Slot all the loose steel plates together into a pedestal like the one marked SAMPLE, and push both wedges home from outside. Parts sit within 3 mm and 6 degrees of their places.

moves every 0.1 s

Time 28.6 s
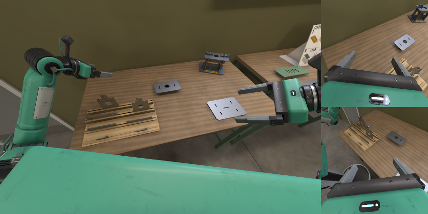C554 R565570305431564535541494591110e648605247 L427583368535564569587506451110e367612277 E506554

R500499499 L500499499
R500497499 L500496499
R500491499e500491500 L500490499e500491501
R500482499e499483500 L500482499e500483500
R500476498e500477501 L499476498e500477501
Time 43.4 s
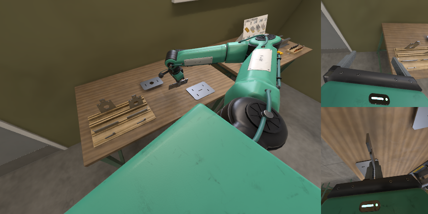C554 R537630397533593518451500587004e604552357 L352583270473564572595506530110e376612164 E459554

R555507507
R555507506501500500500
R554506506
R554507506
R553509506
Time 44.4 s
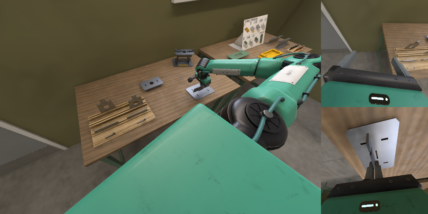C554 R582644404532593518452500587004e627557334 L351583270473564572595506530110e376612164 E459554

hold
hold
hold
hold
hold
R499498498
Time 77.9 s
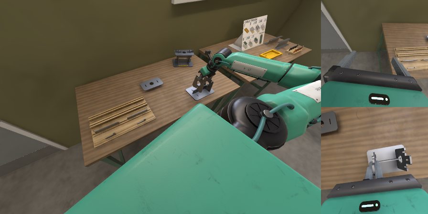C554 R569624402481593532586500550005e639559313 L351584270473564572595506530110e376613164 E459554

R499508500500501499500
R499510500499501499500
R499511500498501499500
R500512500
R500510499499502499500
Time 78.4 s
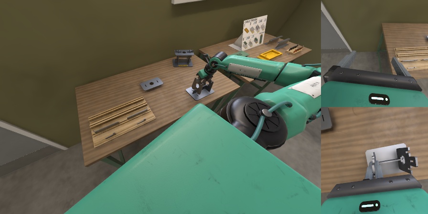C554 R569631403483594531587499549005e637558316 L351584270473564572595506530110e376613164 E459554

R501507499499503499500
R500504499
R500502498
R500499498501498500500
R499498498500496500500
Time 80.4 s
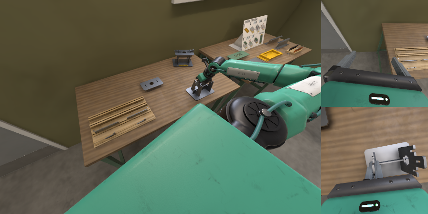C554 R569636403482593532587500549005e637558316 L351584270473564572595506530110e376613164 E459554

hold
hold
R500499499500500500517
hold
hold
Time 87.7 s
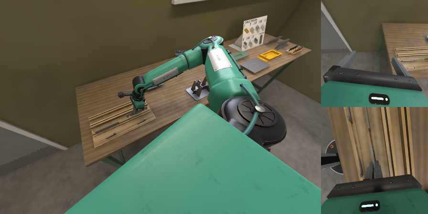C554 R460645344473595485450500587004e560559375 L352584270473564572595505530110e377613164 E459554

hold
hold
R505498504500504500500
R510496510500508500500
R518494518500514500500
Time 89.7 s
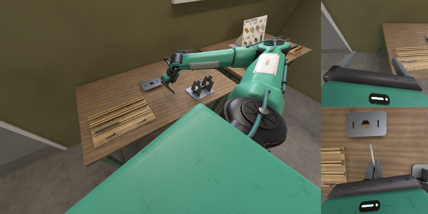C554 R513631395481595526581500558004e609555354 L352584270473564572595506530110e377613164 E459554

R535491518500525500500
R535491517500524500500
R535490516500524500500
R536490515500525499500
R536490513500525499500
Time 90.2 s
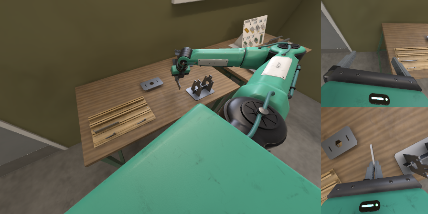C554 R532626405495595531599500515004e616555347 L351584270473564572595506530110e376613164 E459554

R537491512500525500500
R537491510500525500500
R537490509500524500500
R537490508500524500500
R537491507500525500500
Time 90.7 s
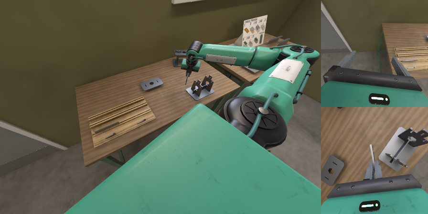C554 R552622411510595530595500468004e622555341 L351584270473564572595506530110e376613164 E459554

R538491506500525500500
R538491505500525500500
R538490504500525499500e505504493
R537490504500525499500e504504494
R537494504500524500500e504503495 Le500500501
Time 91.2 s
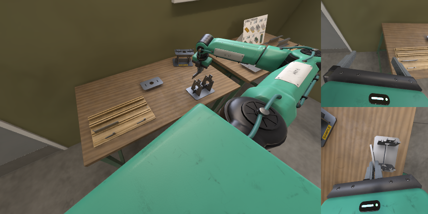C554 R570617414522595523573500431004e626555336 L351583270473564572595506530110e376612164 E459554

R536499504500523500500
R526510502500518500500
R516521500500511500500
R507520500500505500500
R501514499
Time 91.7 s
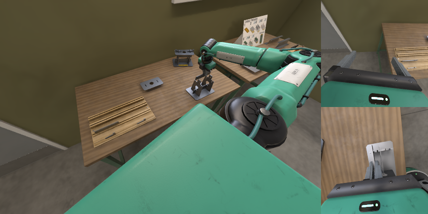C554 R583624416527595516550500414004e626555335 L351583270473564572595506530110e376613164 E459554

R499506498
hold
hold
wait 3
R499498499
hold
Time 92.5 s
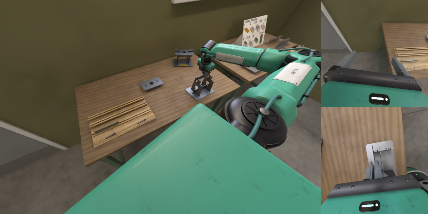C554 R582626416527595516551500414004e626555335 L351583270473564572595506530110e376613164 E459554

R499498498
hold
hold
R500498499
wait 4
R500499498500500499500
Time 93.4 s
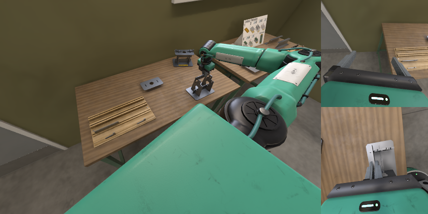C554 R582626416527595516551500414004e626555336 L351583270473564572595506530110e376613164 E459554

R500501499
R500504499
R500506499
R500507498
R500507498500500500500
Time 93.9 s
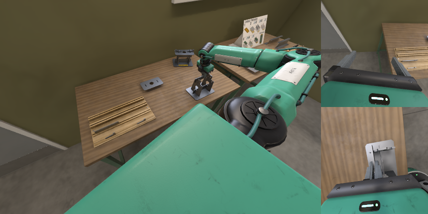C554 R582630416528595516551499414004e625555336 L351583270473564572595506530110e376613164 E459554

R500506499
R500505499
R499506499
R500507498
R500506499
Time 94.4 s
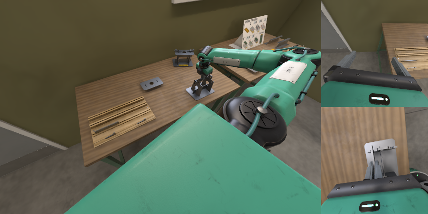C554 R582634416528595516550499414004e624555338 L351583270473564572595506530110e376613164 E459554

R500505499
hold
hold
hold
R500500499500500500518
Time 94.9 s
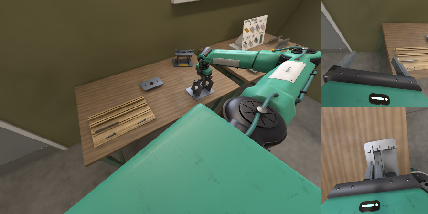C554 R582635416528595516550499414004e624555338 L351583270473564572595506530110e376613164 E459554

hold
hold
hold
hold
hold
R500492498
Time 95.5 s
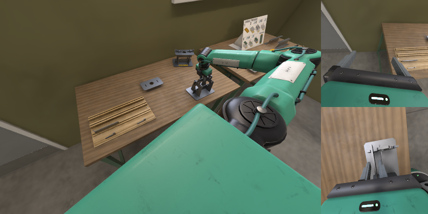C554 R582635416528595516550499414022e624555338 L351583270473564572595506530110e376613164 E459554

R500485498
R500473499
R497465498500499500500
R482466494500491500500
R465475491500483500500
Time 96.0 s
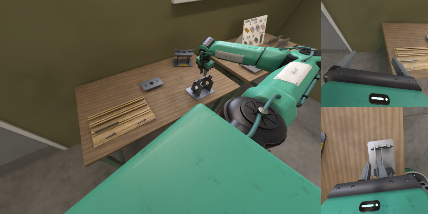C554 R577621414526595518558500419022e626555336 L351583270473564572595506530110e376613164 E459554

R452487490501478499500
R447497489501476499506
R446502488500475500500
R446503488500474501500
R447503487500475501500
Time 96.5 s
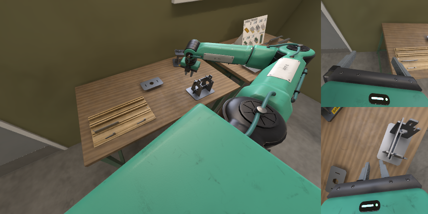C554 R551620409517594528586500450028e620554343 L351583270473564572595506530110e376613164 E459554

R447502486501475500500e481498520
R447502485501475500500e479496520 Le501498499
R448502484500475500500e478497520
R449502483500475501500e478499519
R449503480500475501500e477499519
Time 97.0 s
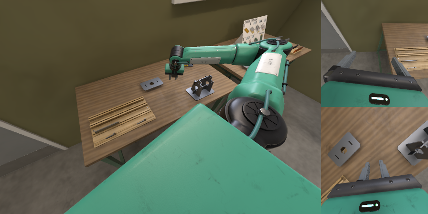C554 R519623400500594533600500500028e609554354 L352584270473564572595506530110e377613164 E459554

R450502479501475500500e475498519
R451502478501475500500e473499519
R451503476500474501500e472499518
R452503475500474501500e470498518 Le499500501
R453502473500475501500
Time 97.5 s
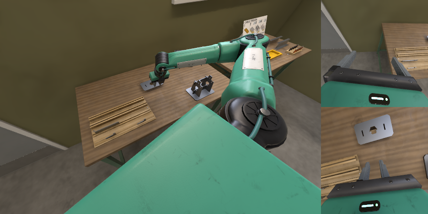C554 R492625387485594530588500547028e594553363 L352584270473564572595506530110e377613163 E459554

R453502472500475501500
R454502470500475501500
R455502469501475500500e463499515
R456503467501475500500e462498513 Le500499500
R457503466500475501500e462499511
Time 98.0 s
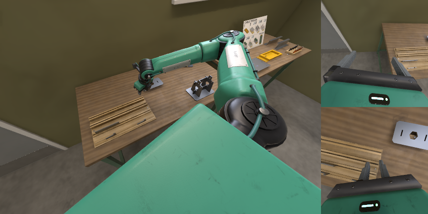C554 R467627370472594520557500582028e575553371 L352584270473564572595506530110e377613163 E459554

R458503465500475501500e461501510
R458502464500475501500e460502509
R460502462500475500500e457503508
R461502461500475500500e456503506
R461502459500475501500e455502503
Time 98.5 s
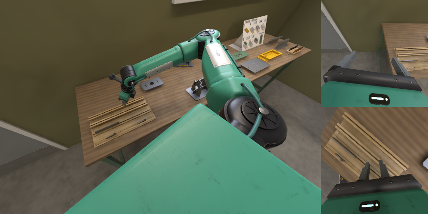C554 R445629350466594504513500599028e553553375 L352584270473564572595506530110e377612163 E459554

R462502458500475501500e455502501
R463503458500474501500e453503498
R463503459500475501500e451505495
R463507458500475501500e452509493
R466513460500476500500e452513490
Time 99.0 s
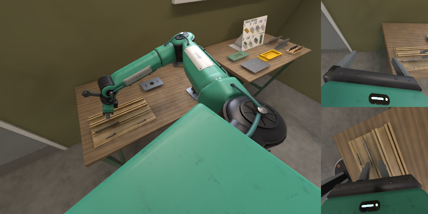C554 R424632327467594488465500594028e527556374 L352584270473564572595506530110e377612163 E459554

R474521469500481500500e462517490
R482527479500487501500e473519491
R491524489500493501500e484514494
R498516496
R501507499
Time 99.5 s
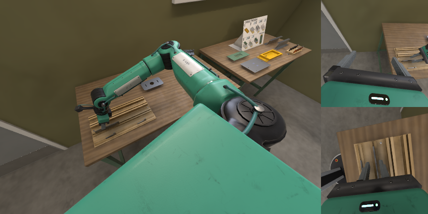C554 R417643319470594482449500586028e513563370 L352584270473564572595505530110e377612163 E459554

R502502500
hold
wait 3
R502499501
R503500501
hold
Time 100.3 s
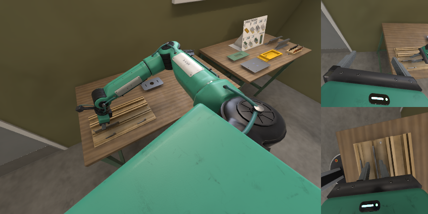C554 R417644319470594483450500586028e514563370 L352584270474564572595505530110e377612163 E459554

hold
hold
hold
R502499500
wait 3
R499504500
R498510500
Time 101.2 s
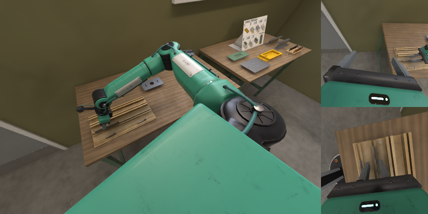C554 R417645319470594483450500586028e514564370 L352584270473564572595505530110e377612163 E459554

R499516500
R500518500
R500516499
R501511499
R501505500
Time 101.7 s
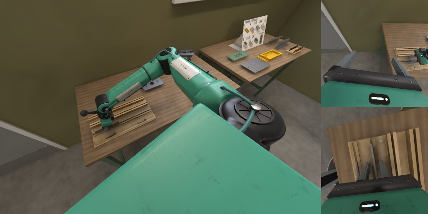C554 R416653319470594482450500586028e512569368 L352584270474564572595505530110e377612163 E459554

hold
hold
R502499500500500500472
hold
hold
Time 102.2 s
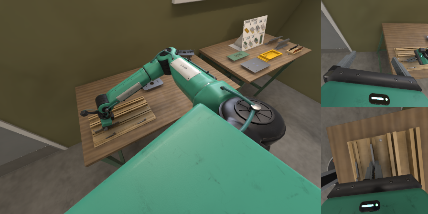C554 R417654319470594483450500586004e512569368 L352584270474564572595505530110e377612163 E459554

hold
R501498499
R501495499
R501490499
R501484500
R502479500
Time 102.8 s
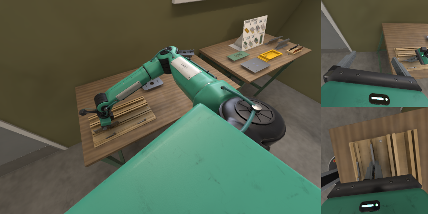C554 R416650319470594483450500586004e513567369 L352584270474564572595505530110e377612163 E459554

R502481500
R502488499
R501494500
hold
R501498500
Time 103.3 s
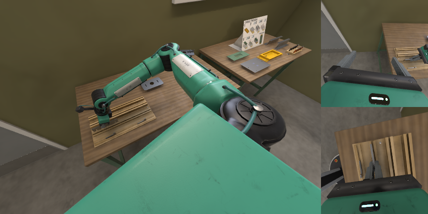C554 R416645319470594483450500586004e513565369 L352584270474564572595505530110e377612163 E459554

hold
hold
hold
R506498504500503500500
R511496510500506500500
R519494519500511500500e520492507
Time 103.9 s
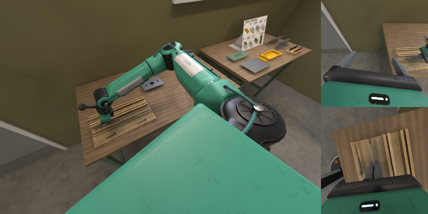C554 R419644322469594485455500590004e516564370 L352584270474564572595505530110e377612163 E459554

R526492527500516500500
R533491534500520500500
R537490537500523500500
R538489539500524500500
R538489540500524500500e544492504
